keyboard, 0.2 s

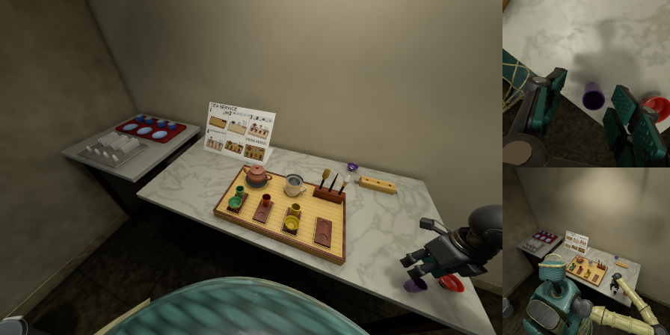R 488 533 165, 0 100 1, 100 0 5, 56. Base. Camera 654, 0 67 74, 100 0 0

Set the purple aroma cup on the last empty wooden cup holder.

> d15 f12 s14
